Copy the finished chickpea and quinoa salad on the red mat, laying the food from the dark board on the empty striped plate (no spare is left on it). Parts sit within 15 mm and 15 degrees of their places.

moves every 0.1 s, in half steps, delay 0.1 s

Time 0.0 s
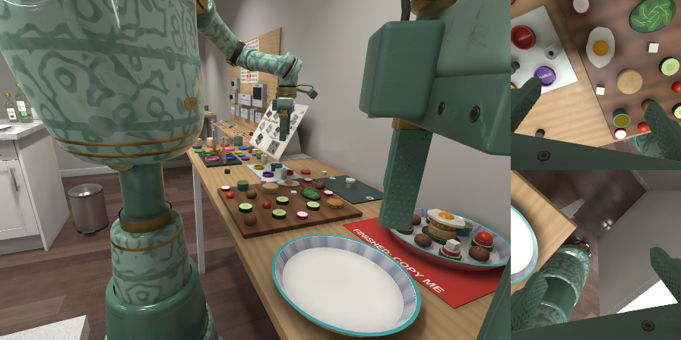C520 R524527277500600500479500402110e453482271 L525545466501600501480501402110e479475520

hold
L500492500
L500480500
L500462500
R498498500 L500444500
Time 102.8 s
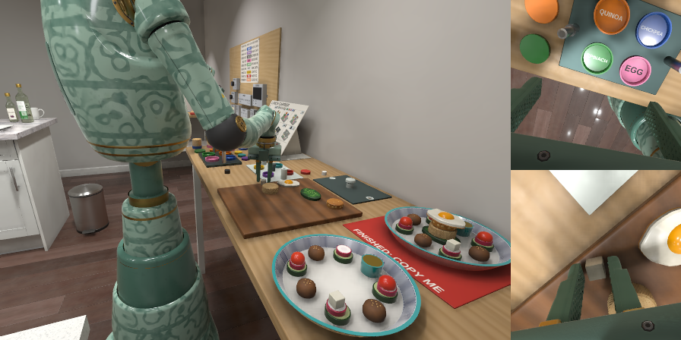C520 R509586463500600500599500488027e483529395 L440547560500600501545501411110e371479577

R500502500500500500486
hold
hold
hold
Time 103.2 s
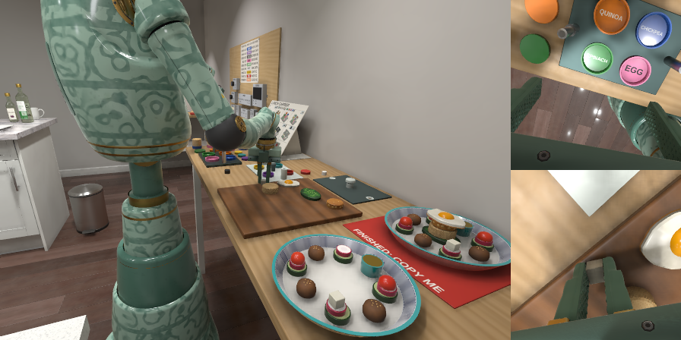C520 R509587463500600500599500488017e483529396 L440547560500600501545501411110e371479577

R500494498
R503470490500498500500
R509444477500496500500
R526440440500490500500
R541452404500484500500
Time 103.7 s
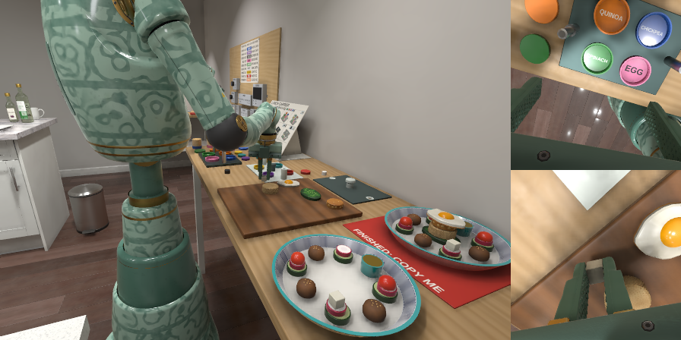C520 R510580461500600500599500489017e484528393 L440547560500600501545501411110e371479577

R552472378500482502500e512472397
R555488367498482502500e504468395
R555496366498482500500e498464397
R555500369500482500500e495458404
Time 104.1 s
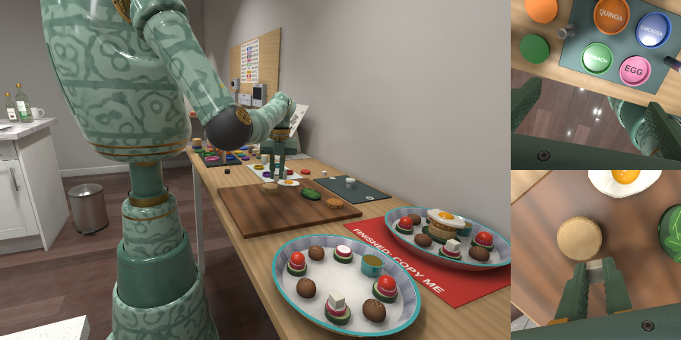C520 R519574438500600501600500501017e487523373 L440547560500600501545501411110e371479577

R555500371500482500500e492456412
R555500369500482500500e491454420
R555500367498482498500e488454429
R555500369498482498500e490454441
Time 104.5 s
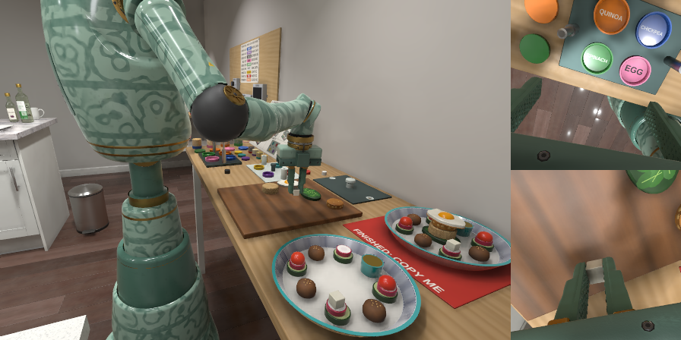C520 R531574410499600501599500514017e485514354 L440547560500600501545501411110e371479577

R555500369500482500500e491456451
R555502369500482500500e495462460
R552510378500482498500e497474474
R546518391498484498500e499488490
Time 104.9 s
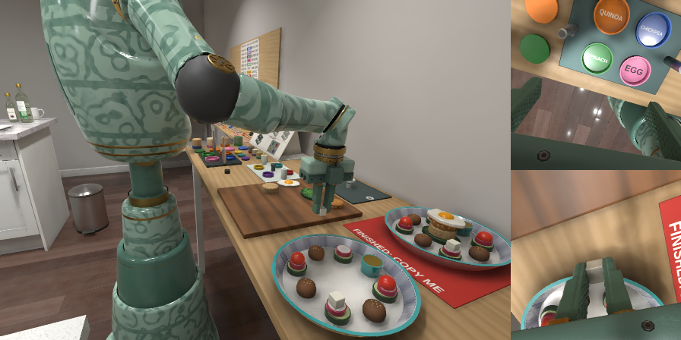C520 R542574383499600501596501527017e483505343 L440547560500600501545501411110e371479577

R532528423498488498500
R516534457498492498500
R506532485
R502524498500498500500
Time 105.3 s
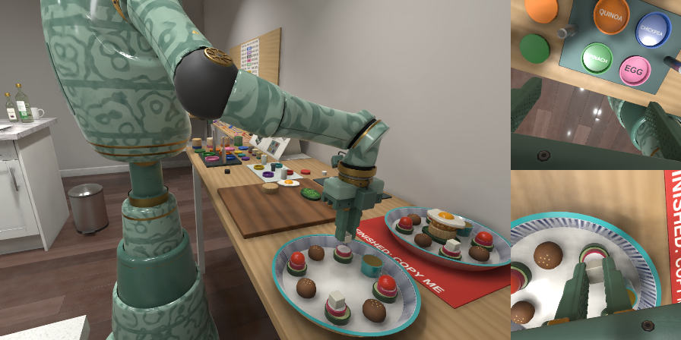C520 R550579365500600500593500536017e484504343 L440547560500600501545501411110e371479577

R498512502500498500500
hold
hold
R500500500
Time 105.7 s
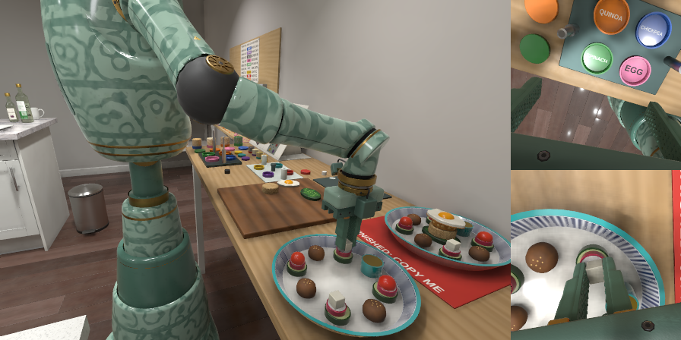C520 R550582365500600500593500537017e484506345 L440547560500600501545501411110e371479577

hold
R500500500500500500510
R500500500500500500507
hold
hold
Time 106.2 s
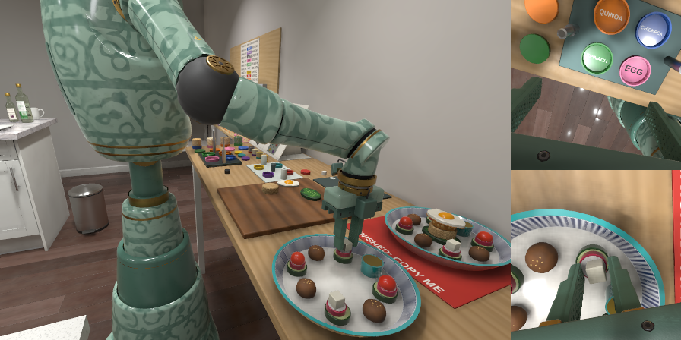C520 R550582365500600500593500537023e484506345 L440547560500600501545501411110e371479577

R498496500
R500482500
R501468504502500500504
R498472529
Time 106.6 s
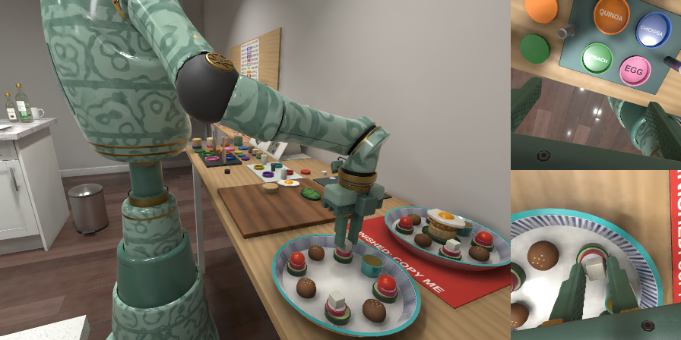C520 R550580365500600500593500537025e484505344 L440547560500600501545501411110e371479577

R496482557500502500514
R496492591
R497496613500502500515
R497500626
